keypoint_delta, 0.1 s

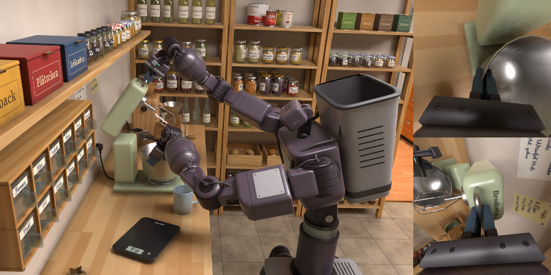R -241 336 1581, -60 80 0, -80 -60 -2, 10. L -212 679 1488, -51 82 25, 28 -11 95, 4. Camera 838, 1 35 94, 100 -4 0

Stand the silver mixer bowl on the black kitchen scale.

R498501500491493499507504499 L510484482500500502503500511
